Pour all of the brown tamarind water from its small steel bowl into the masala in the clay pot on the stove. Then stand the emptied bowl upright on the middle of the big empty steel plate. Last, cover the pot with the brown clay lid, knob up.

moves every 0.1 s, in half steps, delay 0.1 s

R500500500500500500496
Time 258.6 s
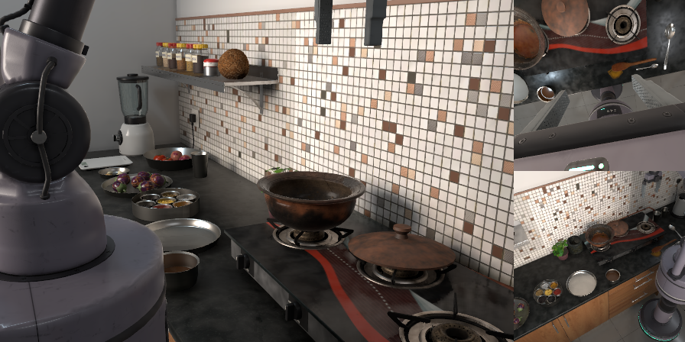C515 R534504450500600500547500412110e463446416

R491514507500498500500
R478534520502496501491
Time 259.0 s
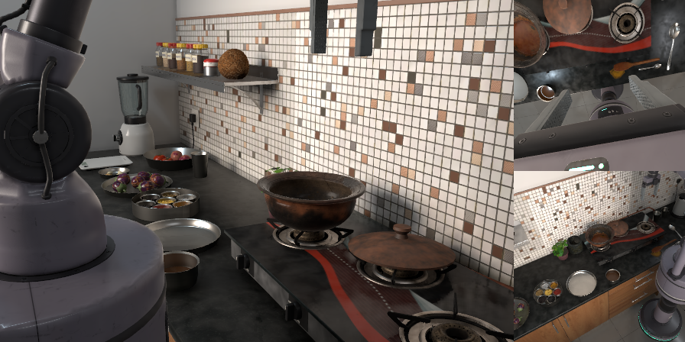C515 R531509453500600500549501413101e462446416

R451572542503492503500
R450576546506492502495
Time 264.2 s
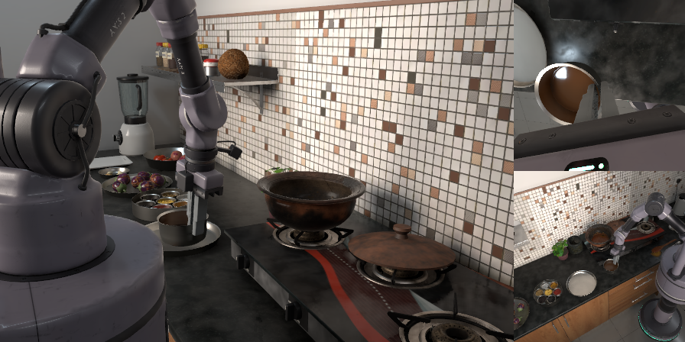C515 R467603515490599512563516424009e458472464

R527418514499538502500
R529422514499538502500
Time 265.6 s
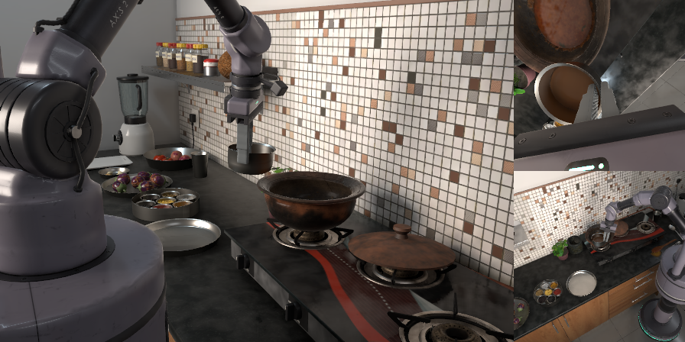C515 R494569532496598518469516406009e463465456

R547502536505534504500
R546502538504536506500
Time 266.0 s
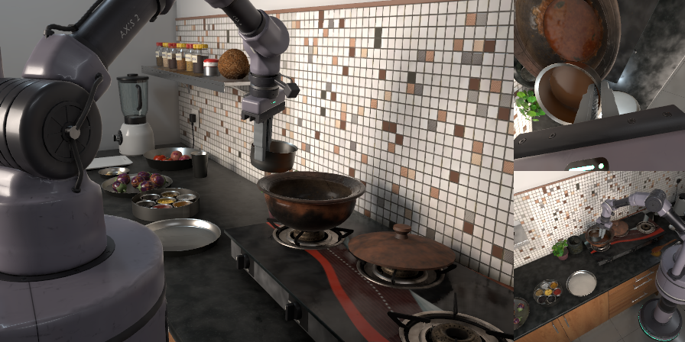C515 R504569540497598521444515418009e469473461

R533502527503526503500
R525502519504518501500
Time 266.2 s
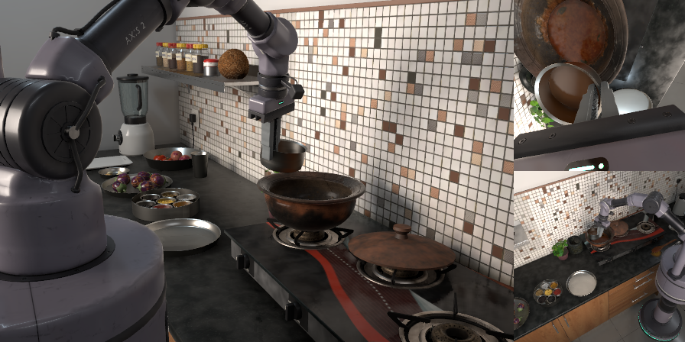C515 R508570544497598522435515426009e471477463

R515500512504510501500
R505498504
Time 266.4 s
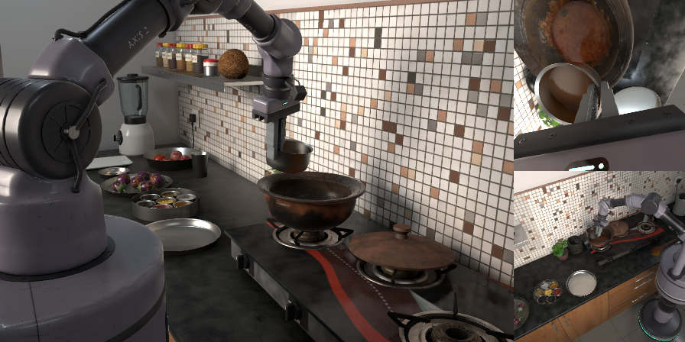C515 R511570546498597523430515430009e473480464

hold
R498498499501500498500
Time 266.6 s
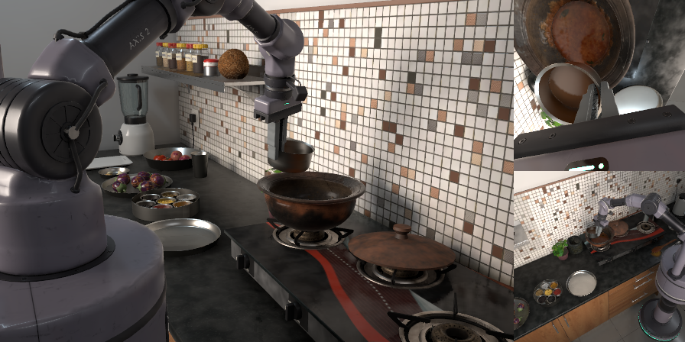C515 R511570546498597523430515430009e473481465

hold
hold
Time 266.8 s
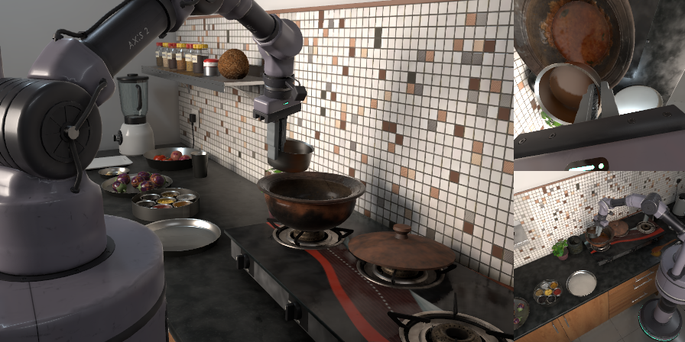C515 R511570546498597523430515431009e473481465

R499498502507500505500
R496500505515500512500
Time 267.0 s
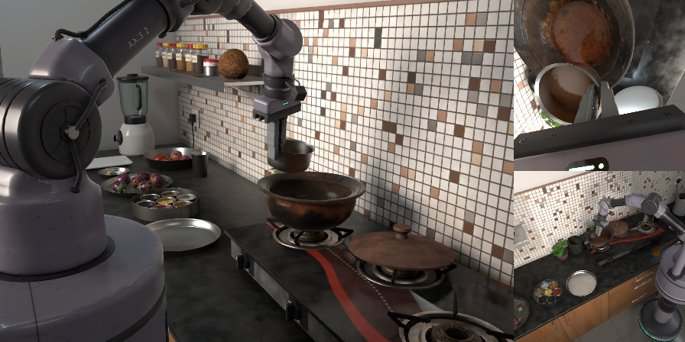C515 R511570546498597524430515431009e473480465

R496500505519500517500
R496500505521500520500
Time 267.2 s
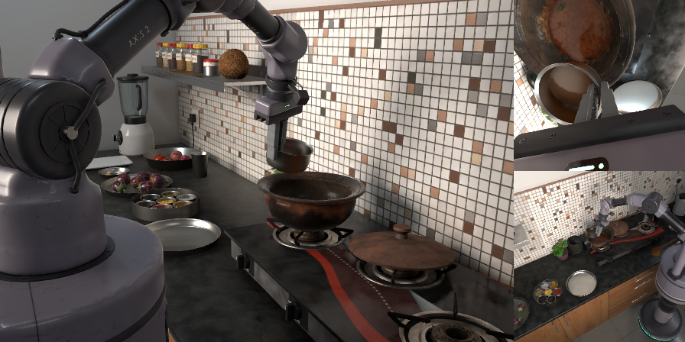C515 R510570546492595530429516431009e474480463

R497500503522500521500
R497498501524502521500
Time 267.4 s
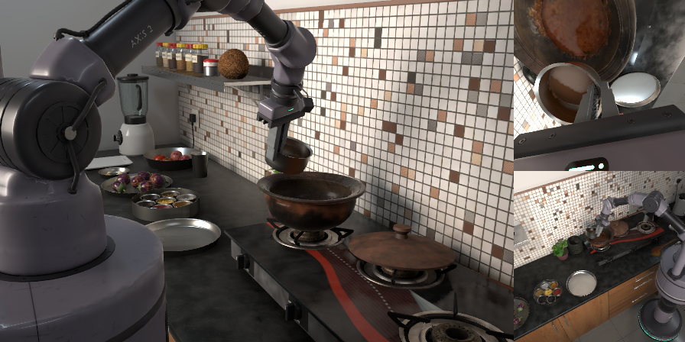C515 R510571547485592537428515432009e476479461

R498498499522502521500
R500498500521500520500
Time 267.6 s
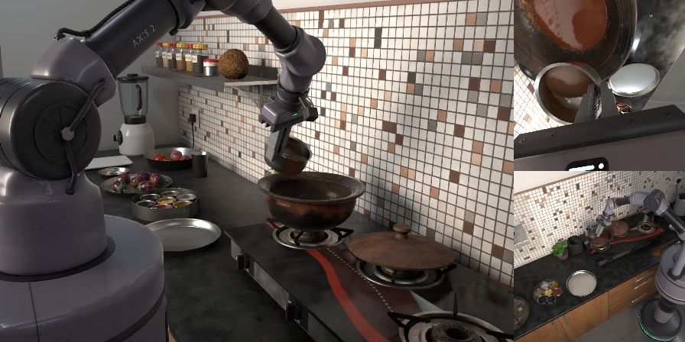C515 R509571547478587545426515434009e479479459

R503498499521500520500
R503498497521500520500
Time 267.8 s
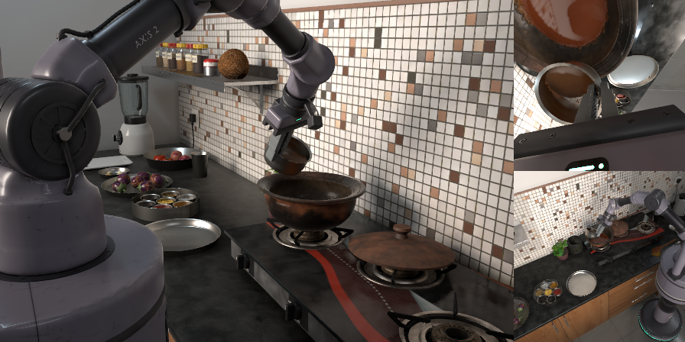C515 R509570547472581551425515435009e482480458

R504498495521500520500
R506496496520500522500
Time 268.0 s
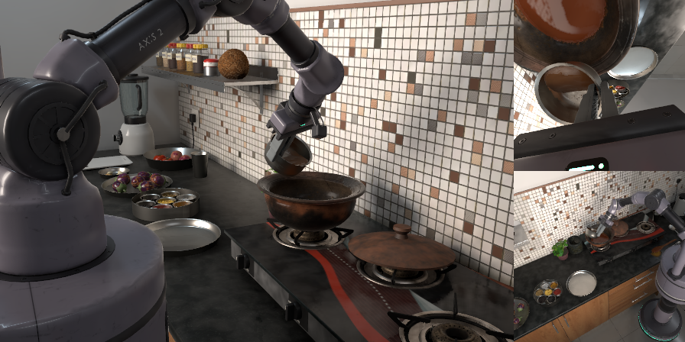C515 R510570547466575557424514436009e485481457

R506496496520500522500
R506494496521502520500
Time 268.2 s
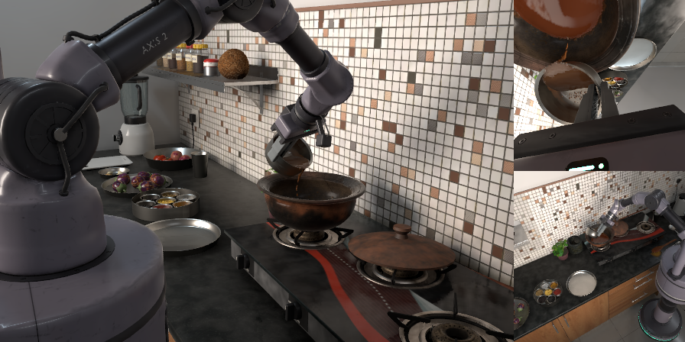C515 R510570546460568562423512437009e488484455

R506494494521502520500
R505492493520500522500
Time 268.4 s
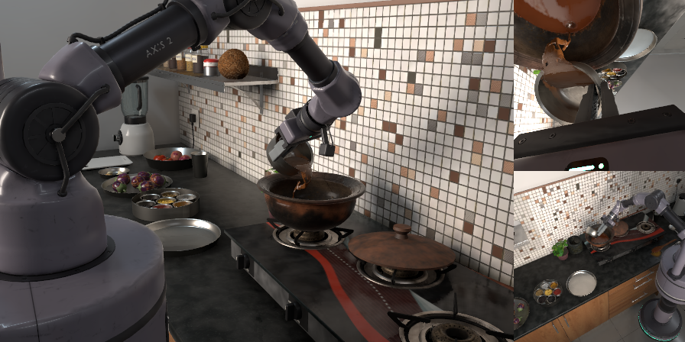C515 R511569546455560567422511438009e491486454

R506492494522500523500
R508492494522500521500
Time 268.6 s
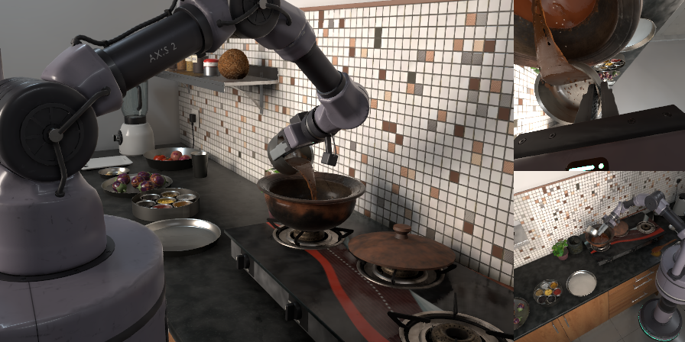C515 R511569545451551571421509439009e494489453

R507490492522500521500
R508490490522500523500
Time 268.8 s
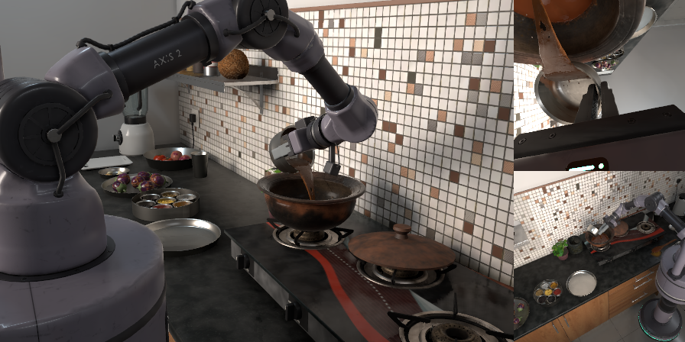C515 R512568545447540575421508440009e497493453

R510490491521500524500
R510488491521500524500
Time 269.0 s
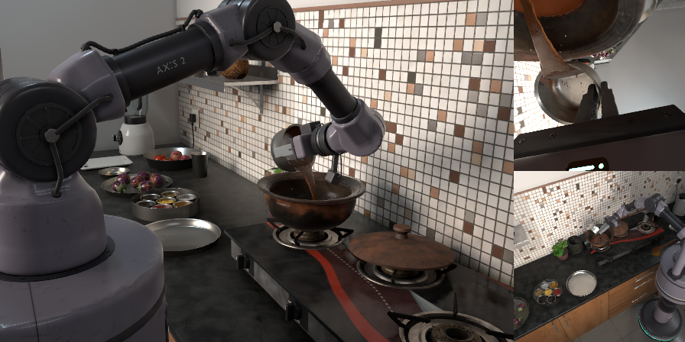C515 R513566544444530577420506440009e500497452

R510484491524500523500
R510482491526500524500
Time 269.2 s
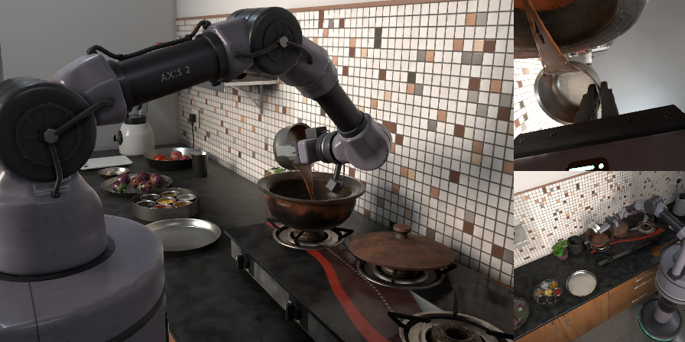C515 R514565543442518579420503441009e502502451

R512480489525500526500
R513478488526500528500
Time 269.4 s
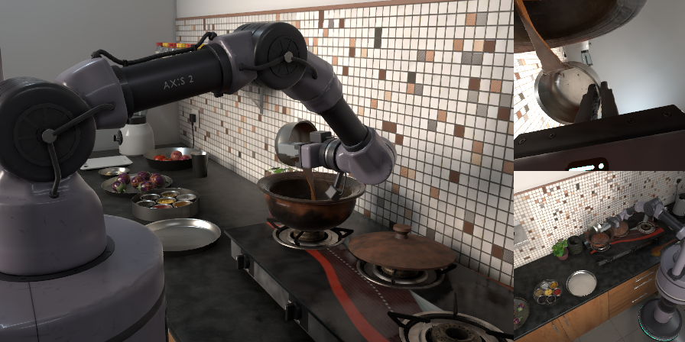C515 R516563542441506581419502441008e504508451

R511476487527500526500
R513476488527500526500
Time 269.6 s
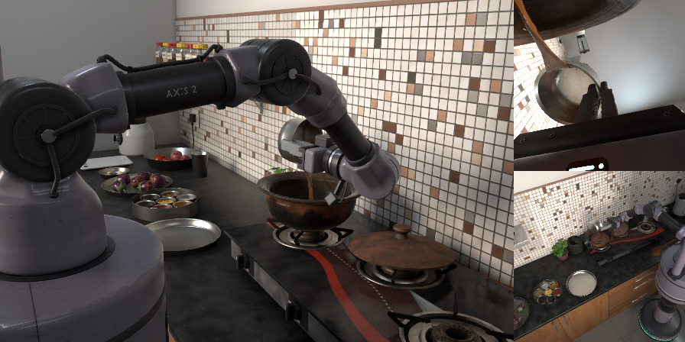C515 R517560540441492581419499441008e506514450

R513474488525498526500
R513472488525500526500
